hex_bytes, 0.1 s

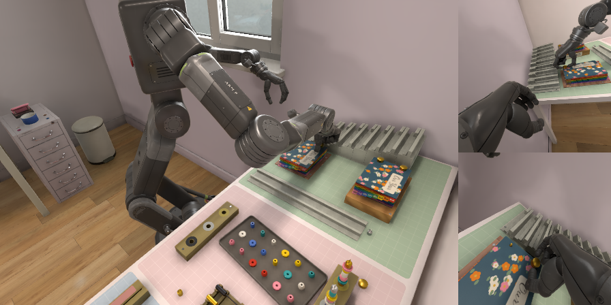R 307 607 801, 3 100 3, 61 -4 79, 15, tips 17 26 107, 18 68 108, 7 44 74, -10 40 63, -21 38 58. L 171 532 1058, 5 93 -37, -93 18 31, 31, tips 15 -24 124, 21 -70 125, 4 -69 125, -12 -70 122, -28 -72 109. Base. Camera 644, -4 60 80, 100 7 0

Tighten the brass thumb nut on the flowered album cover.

80180A8017FE81764DD7F8008008008008008008008008008017FE810800800800800800800800800800AD5800800800800800800800800800800800800800800800800800800
